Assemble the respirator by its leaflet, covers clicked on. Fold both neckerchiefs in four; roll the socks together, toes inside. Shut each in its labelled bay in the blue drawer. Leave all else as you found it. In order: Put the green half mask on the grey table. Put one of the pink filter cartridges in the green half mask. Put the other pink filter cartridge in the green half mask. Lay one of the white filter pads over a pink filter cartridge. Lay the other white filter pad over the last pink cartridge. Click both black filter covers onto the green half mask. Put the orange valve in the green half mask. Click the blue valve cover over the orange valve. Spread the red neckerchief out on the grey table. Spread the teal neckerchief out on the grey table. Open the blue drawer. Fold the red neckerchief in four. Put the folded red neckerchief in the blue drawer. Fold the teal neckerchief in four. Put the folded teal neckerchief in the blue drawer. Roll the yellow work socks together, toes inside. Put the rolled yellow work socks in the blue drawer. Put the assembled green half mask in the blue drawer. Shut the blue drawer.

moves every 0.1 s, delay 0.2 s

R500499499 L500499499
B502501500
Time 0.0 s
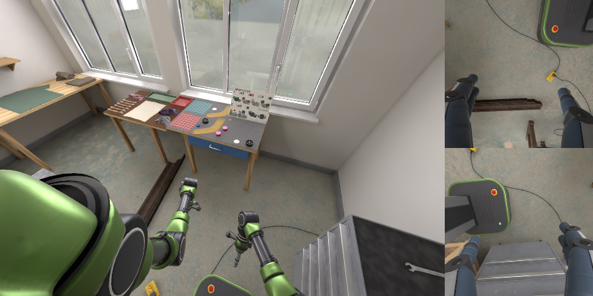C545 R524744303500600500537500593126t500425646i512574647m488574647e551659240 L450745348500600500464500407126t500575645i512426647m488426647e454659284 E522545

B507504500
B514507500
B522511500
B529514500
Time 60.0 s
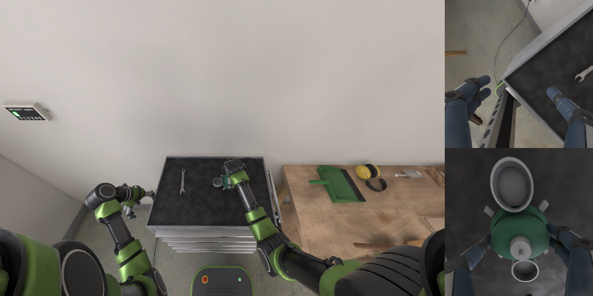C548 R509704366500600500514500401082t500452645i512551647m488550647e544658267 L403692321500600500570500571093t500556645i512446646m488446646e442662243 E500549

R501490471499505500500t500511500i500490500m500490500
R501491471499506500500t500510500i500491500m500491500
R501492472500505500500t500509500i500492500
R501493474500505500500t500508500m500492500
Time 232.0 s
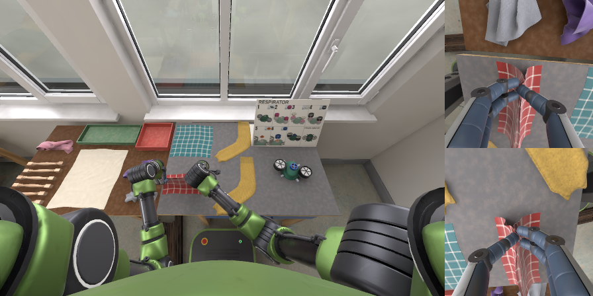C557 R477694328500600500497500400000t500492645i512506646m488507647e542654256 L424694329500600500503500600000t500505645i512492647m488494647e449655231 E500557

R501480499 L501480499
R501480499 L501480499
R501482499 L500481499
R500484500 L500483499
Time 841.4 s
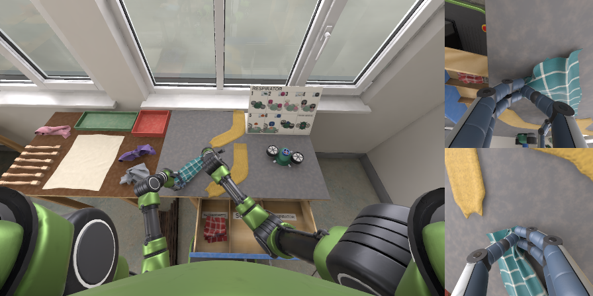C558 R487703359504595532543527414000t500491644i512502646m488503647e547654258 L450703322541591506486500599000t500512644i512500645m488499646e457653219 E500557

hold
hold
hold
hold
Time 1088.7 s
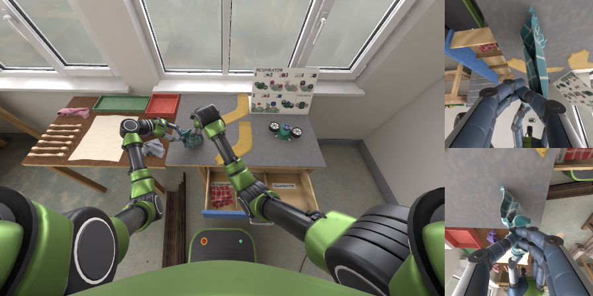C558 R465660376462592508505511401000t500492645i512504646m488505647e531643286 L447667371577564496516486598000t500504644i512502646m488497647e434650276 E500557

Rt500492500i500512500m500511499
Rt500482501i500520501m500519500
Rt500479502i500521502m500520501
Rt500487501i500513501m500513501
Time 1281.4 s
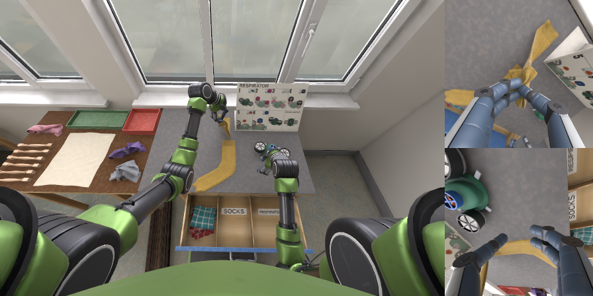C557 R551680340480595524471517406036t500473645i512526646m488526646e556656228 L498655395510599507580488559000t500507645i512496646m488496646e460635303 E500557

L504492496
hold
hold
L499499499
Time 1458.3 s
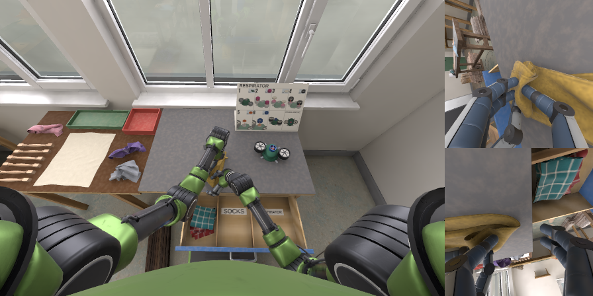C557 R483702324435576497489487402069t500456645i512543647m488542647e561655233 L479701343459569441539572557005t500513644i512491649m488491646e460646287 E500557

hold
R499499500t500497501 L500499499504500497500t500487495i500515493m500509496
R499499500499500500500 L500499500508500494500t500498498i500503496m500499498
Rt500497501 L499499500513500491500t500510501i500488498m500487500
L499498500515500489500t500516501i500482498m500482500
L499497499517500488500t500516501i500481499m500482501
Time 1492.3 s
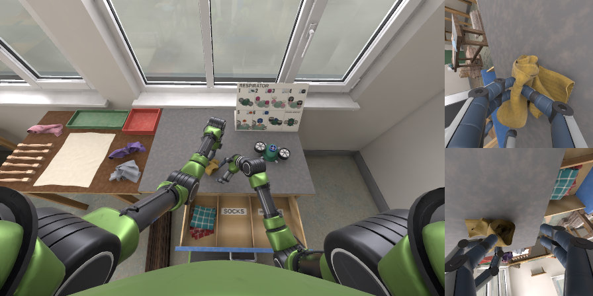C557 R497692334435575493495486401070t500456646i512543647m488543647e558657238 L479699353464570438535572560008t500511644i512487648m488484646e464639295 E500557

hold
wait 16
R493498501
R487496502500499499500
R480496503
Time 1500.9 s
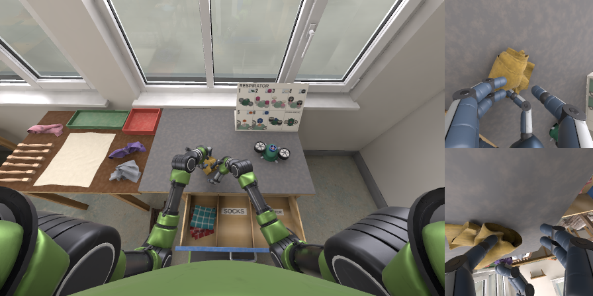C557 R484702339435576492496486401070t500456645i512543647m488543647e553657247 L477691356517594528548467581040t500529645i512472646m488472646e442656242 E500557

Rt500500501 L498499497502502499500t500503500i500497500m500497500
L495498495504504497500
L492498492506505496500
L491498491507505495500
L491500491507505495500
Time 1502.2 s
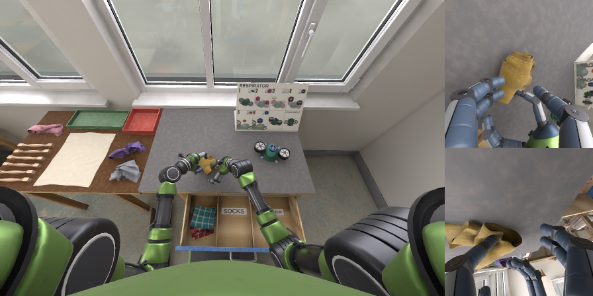C557 R484702340435576492496486401070t500456646i512543647m488543647e553657247 L471691350534585541554447565046t500532645i512469646m488469646e443655229 E500557

Rt500500499 L495506494505505496500
L496508495504504496500
L497508496504504497500
L497508497503503497500
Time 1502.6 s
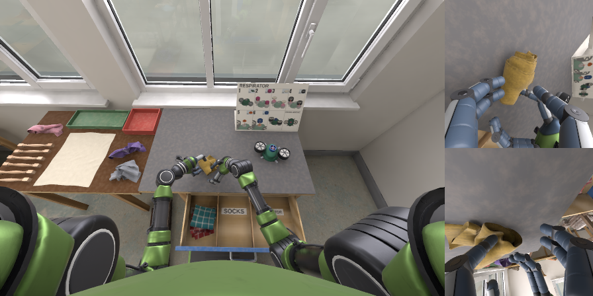C557 R484702340435576492496486401070t500456645i512543647m488543647e553657247 L469693348540580544555441559046t500532645i512469646m488469646e444655228 E500557

L498508497503502498500
L499508498502501498500
Rt500500501 L500509498502501498500
L500509499
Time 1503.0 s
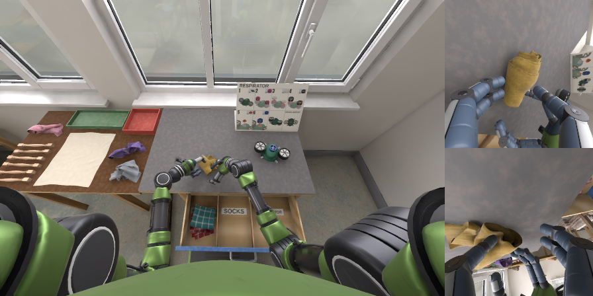C557 R484702340435576492496486401070t500456645i512543647m488543647e553657247 L469696348544577545554437555046t500532645i512469646m488469646e445655228 E500557

L500509499501501499500
L500508499501501499500
L501507499501501499500
L502504501
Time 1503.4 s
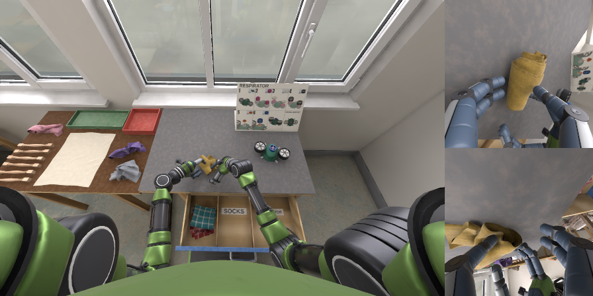C557 R484702340435576492496486401070t500456646i512543647m488543647e553657247 L469699348546576546554435554046t500532645i512469646m488469646e445655228 E500557

L503503502
L504501503
Rt500501500 L504501503
L505500503
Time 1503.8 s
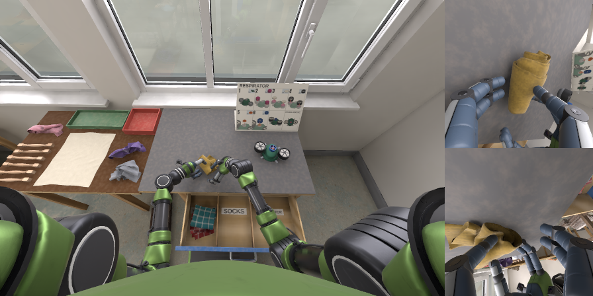C557 R484702340435576492496486401070t500456646i512543647m488543647e553657247 L469701348547576546554435553046t500532645i512469646m488469646e445655229 E500557

L505500503
L504500503
L504500503
L504500503
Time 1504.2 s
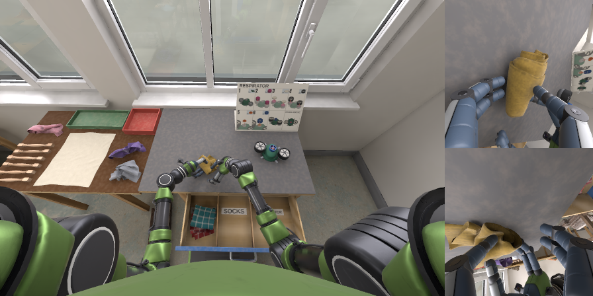C557 R484702340435576492496486401069t500456645i512543647m488543647e553657247 L471701350547576546554435553046t500532645i512469646m488469646e444655230 E500557

L505499503
L504499504
L504499504
L504500504
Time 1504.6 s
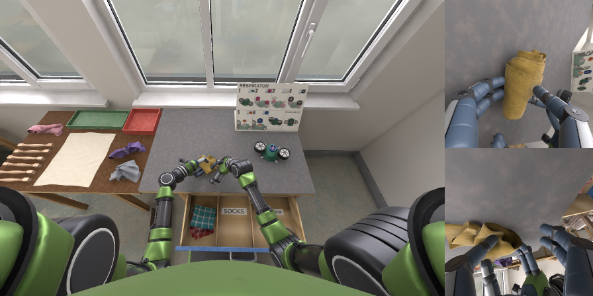C557 R484702340435576492496486401069t500456645i512543647m488543647e553657247 L472701351547576546554435553046t500532645i512469646m488469646e444655231 E500557

L504500503
Rt500500501 L504499503
L504499503
hold
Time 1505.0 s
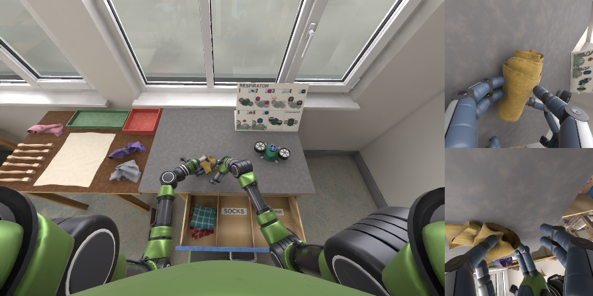C557 R484702340435576492496486401070t500456646i512543647m488543647e553657247 L474701353547576546554435553046t500532645i512469646m488469646e444655233 E500557

Rt500500499 L502500501
Rt500500499
hold
hold
hold
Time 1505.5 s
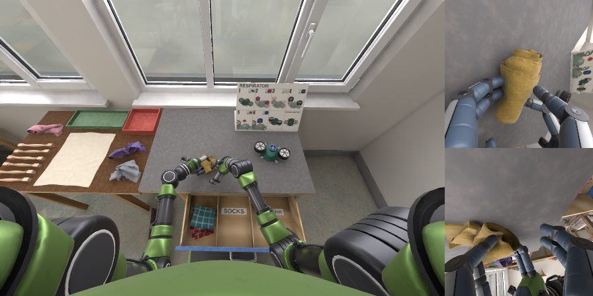C557 R484702340435576492496486401070t500456645i512543647m488543647e553657247 L474701353547576546554435553046t500532645i512469646m488469646e443656233 E500557

L500500499501500499500t500495500i500505500m500505500
L500500499502500499500
L501501499502500498500t500495500i500505500
Rt500501501 Lt500495500i500505500m500505500
L501501499502500498500t500495500i500505500
Lt500495500i500505500m500505500
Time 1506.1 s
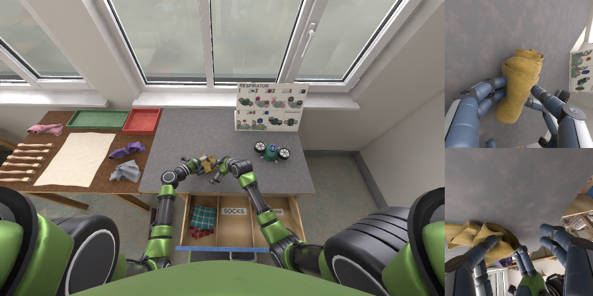C557 R484702340435576492496486401070t500456645i512543647m488543647e553657247 L474701353548574547553433552037t500527645i512473646m488473646e444656233 E500557

Rt500501500 L500501499502500498500t500495500i500505500m500505500
L500501500t500495500i500505500m500505500
L500502500502500499500t500495500i500505500m500505500
L501501500502500499500t500494500i500505500m500505500
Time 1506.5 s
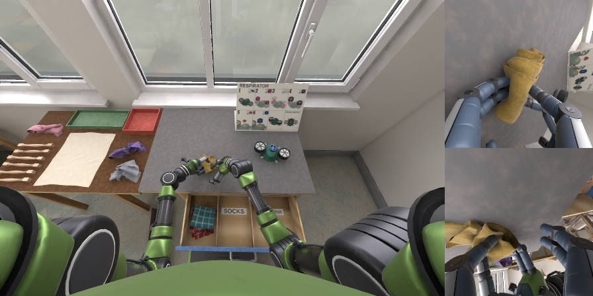C557 R484702340435576492496486401069t500456646i512543647m488543647e553657247 L474702353549573548552431551028t500522646i512478647m488477647e444656233 E500557

L501501499502500498500t500494500i500506500m500505500
L501501499t500493500i500506500m500506500
L501501499501500498500t500493499i500507499
L501502500t500497499i500508499m500507499
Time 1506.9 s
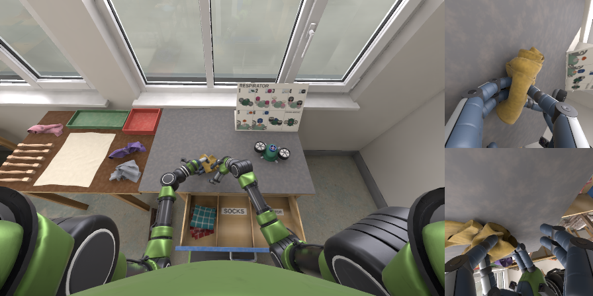C557 R484702340435576492496486401069t500456646i512543647m488543647e553657247 L474702353550571550551429550021t500519647i512482647m488479647e444656233 E500557

L501501500501500499500i500508499m500502499
Li500508499
Li500509498
Rt500500499 Lt500493498i500506498m500504499
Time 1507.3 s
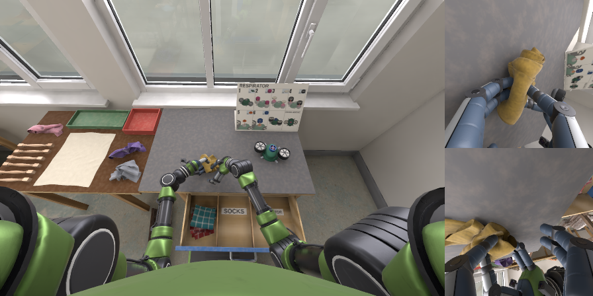C557 R484702340435576492496486401069t500456646i512543647m488543647e553657247 L475703353551570550550428549019t500519647i512485648m488480647e444656233 E500557

Lt500486495i500510496m500509498
Lt500481492i500514494m500514496
Lt500480491i500516493m500514495
Rt500500501
hold
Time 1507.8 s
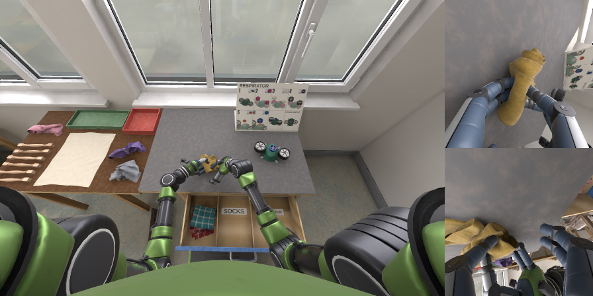C557 R484702340435576492496486401070t500456645i512543647m488543647e553657247 L475703353551570550550428549014t500516646i512486648m488483646e444656233 E500557

hold
R500498499t500500501
R501496499499500500500
R502494499
R504494499
R504494499
R505494498
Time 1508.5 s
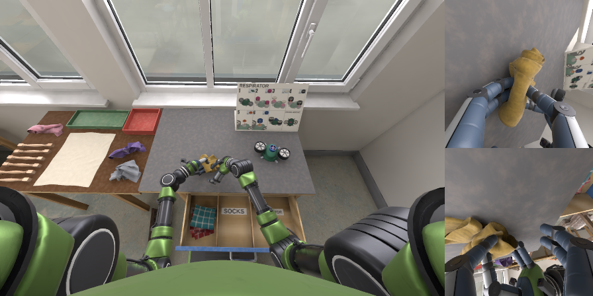C557 R484701340435576492495486401070t500456646i512543647m488543647e553657247 L475703353551570550549428549014t500516646i512486648m488484646e444656233 E500557

R505493498
R506493498
R506493498
R507493497
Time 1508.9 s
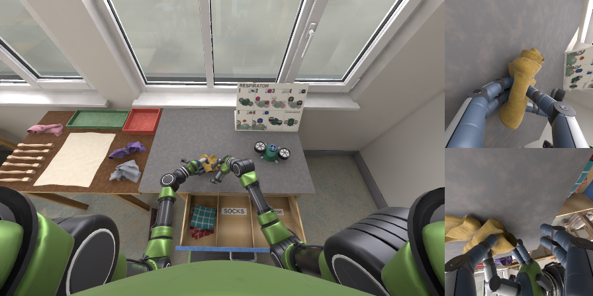C557 R486699339435576492496486401070t500456646i512543647m488543647e553657246 L475703353551569550549428549014t500516645i512486648m488484646e444656233 E500557

R508493496 L500499499
R509493495t500500499 L500497499499501501500
R510493495 L501494499498501502500
R510492494 L501492500497501504500
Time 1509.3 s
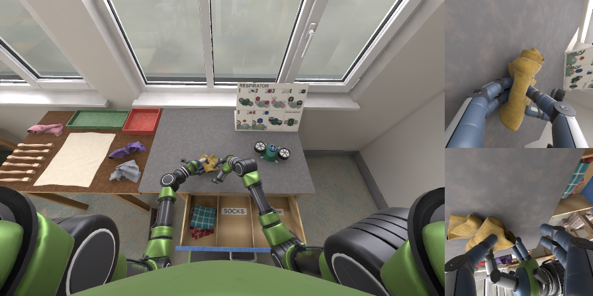C557 R488697338435576492496485401070t500456646i512543647m488543647e554657244 L475703353551570550549428549014t500516645i512486648m488484646e444656233 E500557

R510493494 L501490500496501505500
R510492494 L501488500495501506500
R510493494 L501488500495501506500
R510492493 L500487500494501506500
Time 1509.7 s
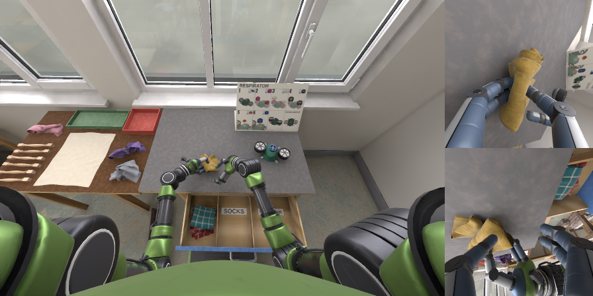C557 R492695337435576492496486401070t500456645i512543647m488543647e555656242 L475700353549574547553432551014t500515645i512486648m488484646e444656233 E500557

R509492493 L500486500493502507500
R509492493 L501485500492502509500t500483493
R509492493 L501484500491502511500
R509492493 L501484500489502513500
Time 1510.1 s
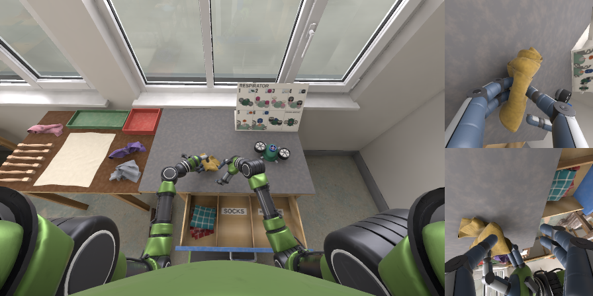C557 R495692335435576492496486401070t500456645i512543647m488543647e555656239 L475696353543581540559441555013t500515645i512486648m488484646e443656236 E500557

R508492493 L501483500488502513500
R507493494 L501482501488502514500
R507493495 L501483501488503513500
R506494496 L500484501489502513500
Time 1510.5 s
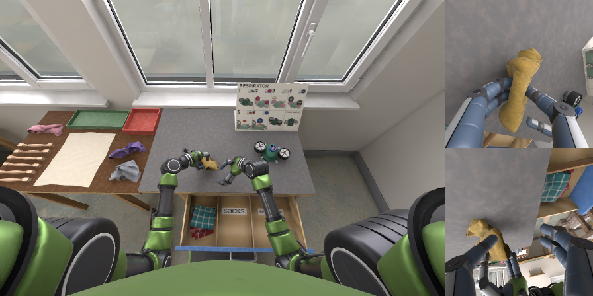C557 R498690333435576492495486401070t500456645i512543647m488543647e556656237 L475691353532590529568457560013t500515645i512485648m488483646e443656242 E500557

R506494496 L501485500490502512500
R505494496 L501486500491502511500
R505494496 L501487500491503511500
R505495496 L501488500491503510500
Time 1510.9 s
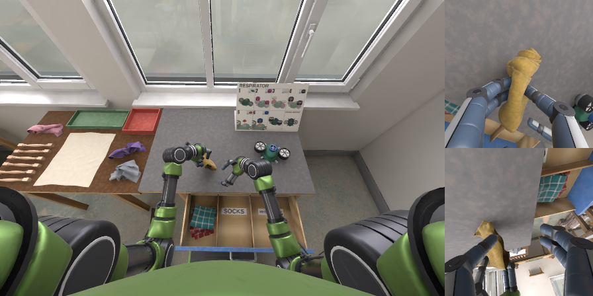C557 R500687331435576492495486401070t500456645i512543647m488543647e556656235 L475686353517597515575477563013t500514645i512485648m488483646e443656251 E500557

R504495497 L501489500492503510500
R504496497 L501490500493503509500
R502497498 L501493499495503507500
hold
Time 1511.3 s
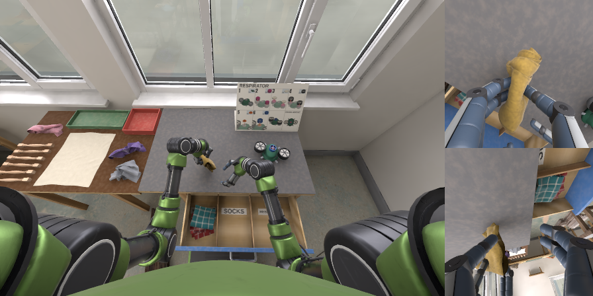C557 R501686330435576492496485401070t500456645i512543647m488543647e556656234 L475683353507600506578490562013t500514645i512485648m488483646e445656259 E500557

L500498499
R500499499
hold
hold
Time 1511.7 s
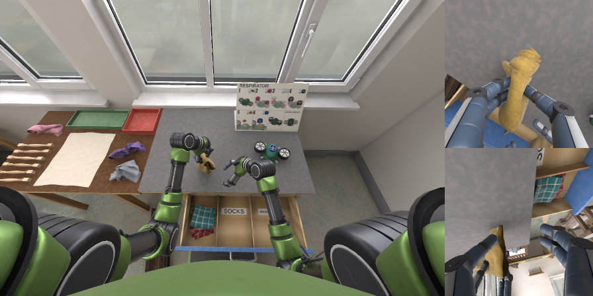C557 R502686330435576492496485401070t500456645i512543647m488543647e556656234 L475681353503600503580496560013t500514645i512485648m488483646e445655261 E500557

hold
hold
hold
hold
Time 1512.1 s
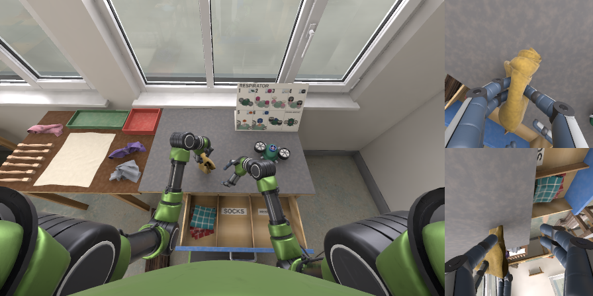C557 R502685330435576492496485401070t500456645i512543647m488543647e556656234 L475681353503600503580496560013t500514645i512485648m488483646e445655261 E500557

hold
hold
hold
hold
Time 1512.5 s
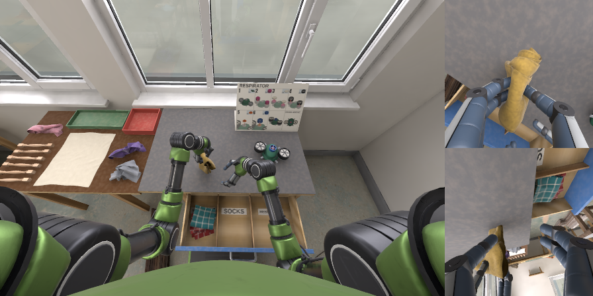C557 R502685330435576492496485401070t500456645i512543647m488543647e556656234 L475681353503600503580496560013t500514645i512485648m488483646e445655261 E500557

hold
hold
hold
hold
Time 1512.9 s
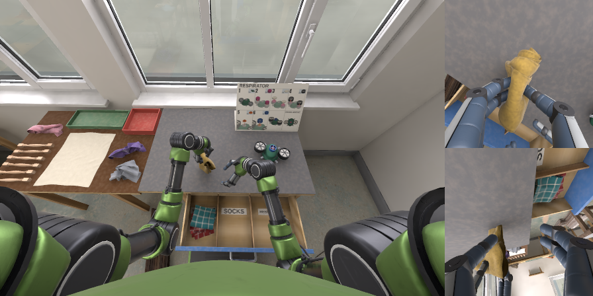C557 R502685330435576492496485401070t500456645i512543647m488543647e556656234 L475681353503600503580496560013t500514645i512485648m488483646e445655261 E500557

hold
hold
hold
hold
